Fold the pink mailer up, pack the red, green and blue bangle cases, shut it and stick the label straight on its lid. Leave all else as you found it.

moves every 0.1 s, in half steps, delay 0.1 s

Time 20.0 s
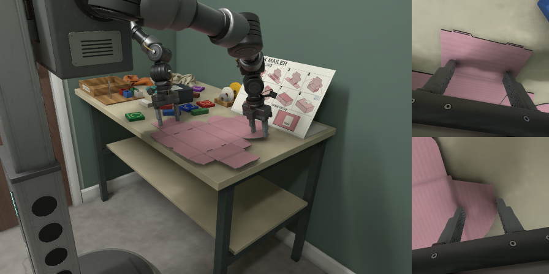C524 R558622532525597509564491424052e525522477 L465626562517597481576500565079e410523602

R513516484529500527500 L499514497500502500500
R514532487530500528500
R508530493522500519500
hold
R498500504504500502500
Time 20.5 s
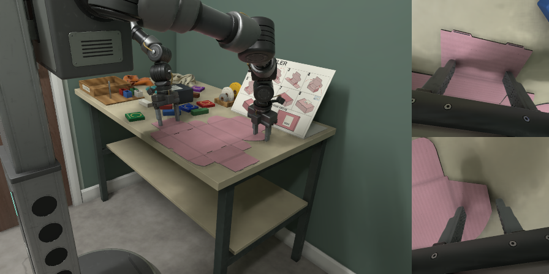C524 R560625529511596525564512424051e534524464 L465626562517597481576500565079e410523602

hold
hold
R499502511503500504500
R493498521505498507500
R491484525508498514500
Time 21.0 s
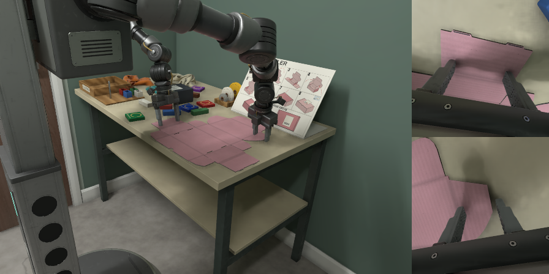C524 R559625530509596527564515425051e534524463 L465626562517597481576500565079e410523602

R493468521511498522500
R490458522518496533500
R487458525524494540500
R482466529530492546500
R481474531530492546460e480524521
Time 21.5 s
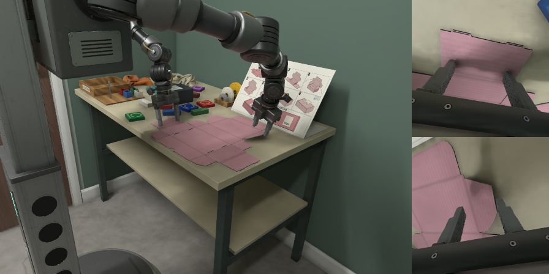C524 R558618534490592537561535429052e536523461 L465626562517597481576500565080e410523602

R488492518521494532460
R498504504510496515460
R507512492503500504464
R509514487
R507516488
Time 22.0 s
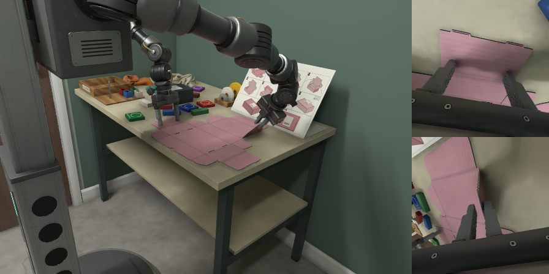C524 R557615536469582549554557438007e532528464 L465626562517597481576500565080e410523602

R503516490
hold
hold
R502508496
R502508496497500501500
